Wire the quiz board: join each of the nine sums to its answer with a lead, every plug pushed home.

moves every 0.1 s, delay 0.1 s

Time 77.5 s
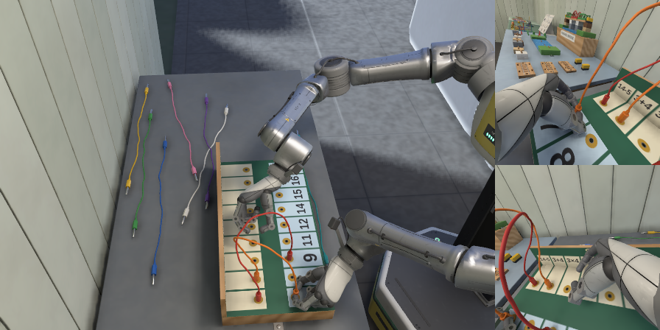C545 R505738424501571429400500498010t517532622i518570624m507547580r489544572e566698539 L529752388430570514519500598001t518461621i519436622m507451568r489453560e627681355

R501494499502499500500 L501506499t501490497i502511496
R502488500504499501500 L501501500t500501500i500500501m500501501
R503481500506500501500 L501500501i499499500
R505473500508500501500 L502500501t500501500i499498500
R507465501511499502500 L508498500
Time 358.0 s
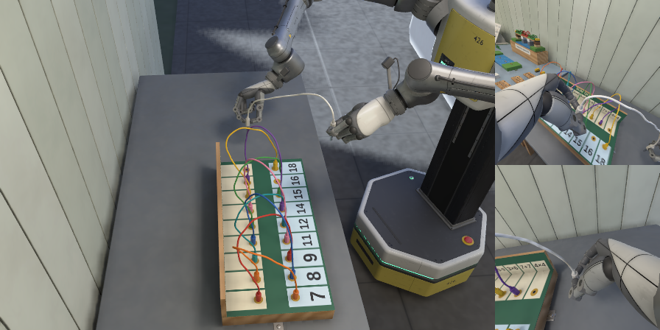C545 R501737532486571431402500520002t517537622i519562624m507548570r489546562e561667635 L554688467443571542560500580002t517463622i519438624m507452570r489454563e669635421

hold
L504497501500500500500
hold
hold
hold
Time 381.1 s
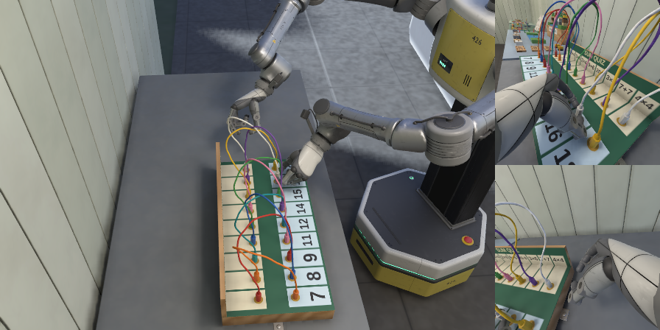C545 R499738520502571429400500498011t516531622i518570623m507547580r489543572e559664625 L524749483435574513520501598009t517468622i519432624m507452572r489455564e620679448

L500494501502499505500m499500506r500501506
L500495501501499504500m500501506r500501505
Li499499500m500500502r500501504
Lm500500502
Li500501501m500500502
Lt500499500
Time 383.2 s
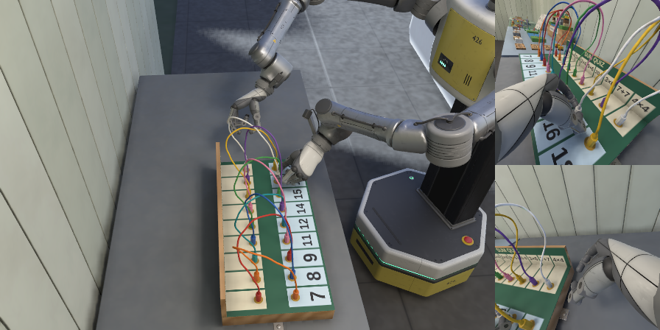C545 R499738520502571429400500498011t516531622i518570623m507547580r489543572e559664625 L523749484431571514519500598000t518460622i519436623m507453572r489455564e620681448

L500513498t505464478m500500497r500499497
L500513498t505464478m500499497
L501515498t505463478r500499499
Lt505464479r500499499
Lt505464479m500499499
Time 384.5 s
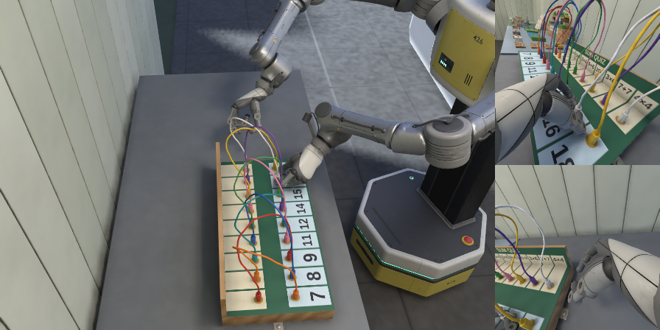C545 R500738520502571429400500498011t516531622i518570623m507547580r489543572e559665624 L523752484430570513519500598001t518460621i519435622m507451567r489454560e619683448

Lt505464480
L501514498t505464480
Lt505464480
R500500499t500498500i500502500 L501513498t503472486i505528483
R500500502t499495500i499506500 L501508498t501490497i502511496
R500500506t499492500i499509500 L501502499t500501500i500500501
R501499512t498490500i498510500 L501501500i499498500
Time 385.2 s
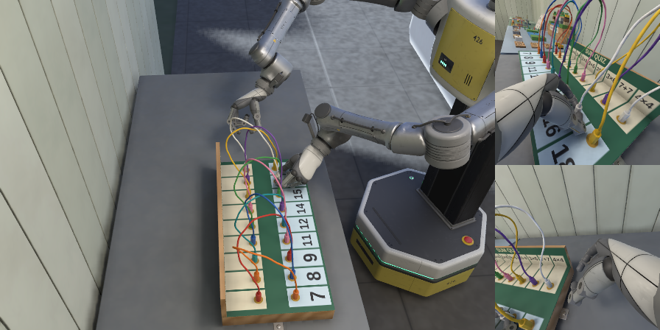C545 R499738521502571429400500498016t516528622i517574623m507547580r489543572e559664626 L523752484431571513519500598001t518461621i520437622m507451567r489454560e620683448

R501498517t498491501i499508501 L502500501
R502497522 L508499500t500500499i500498500
R504497525500501500500 L515498498t500503500i500497500
R506494526500502500500 L524496496t499509501i499493501m500501504r500501503
R510491525500503500500 L532494494t498512501i498489501m500502507r500501506
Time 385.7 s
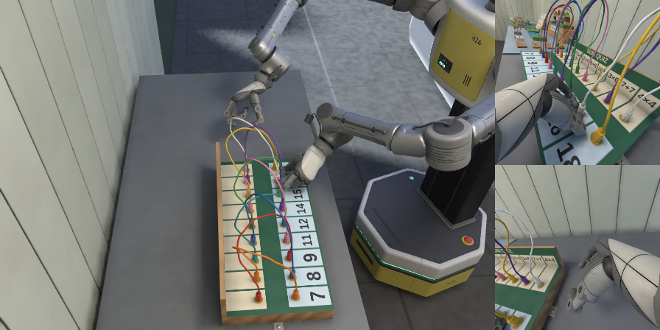C545 R499737532501571429400500499031t514518623i516583624m507547580r489543572e562663637 L527752483431571513519500598005t517463621i519433622m507451568r489454560e622681445

R514487521500504500500 L540490492t498514501i498487501m500502508r500501506
R517485517500505500500 L545485492t498513502i498488503m500501508r500501506e520484477
R520483512500506500500e506494515 L542475492500498500500i499493501r500501505
R522482507500507500500 L535465493500496500500m500499504r500502504
R521481503500507500500 L524460495500495500500r500501503
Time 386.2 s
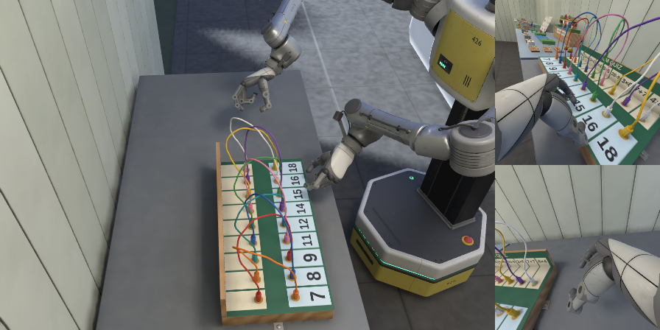C545 R507729542494570429400500509031t514518623i516583624m507547580r489543572e566660650 L548743479430571512517500598030t514481623i517416625m507453579r489456569e632672434

R518485501500506500500 L515460496500495500500m500500501
R515487500500504500500 L513469495500496499500
R512490499500503500500 L515479494500496499500
R509493499501503500500 L515488494500497500500
R507495499 L512494495500498500500
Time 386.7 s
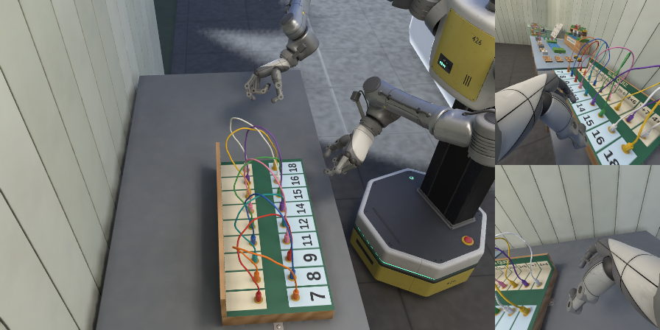C545 R515722542487570430402500518031t514518623i516583624m507547580r489543572e567658651 L557727476430571506509500600031t514482624i517416624m507453580r489456571e637663430

R505496499500501500500 L509498497
R504497500 L506499498500499500500
hold
L502500500
hold
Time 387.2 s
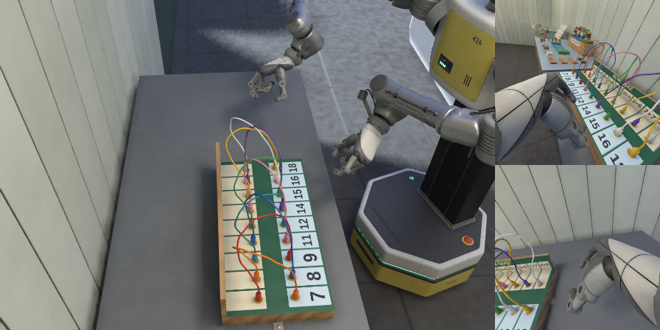C545 R517721542486571431402500520031t514518623i516583624m507547580r489543572e567658652 L561726474430571505508500600031t514482624i517416624m507453580r489456571e638662429

R501499500
L501499500
hold
hold
hold
R500499500
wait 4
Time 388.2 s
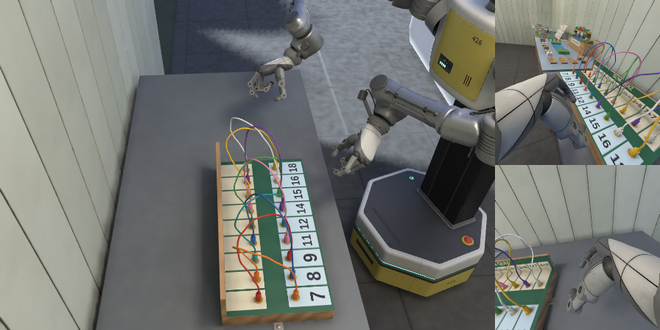C545 R516721542486571431402500520031t514518623i516583624m507547580r489543572e567658652 L561726474430571505508500600031t514482624i517416624m507453580r489456571e638662429

hold
hold
hold
hold
hold
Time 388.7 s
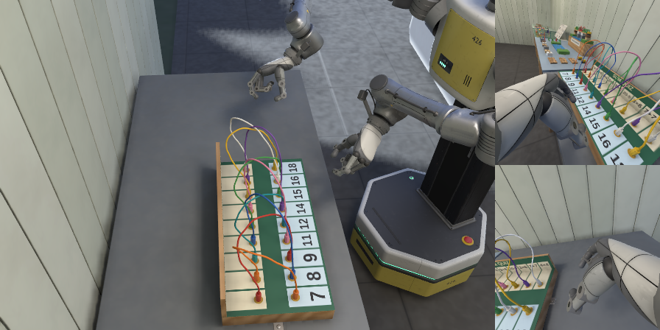C545 R516721542486571431402500520031t514518623i516583624m507547580r489543572e567658652 L561726474430571505508500600031t514482624i517416624m507453580r489456571e638662429

done
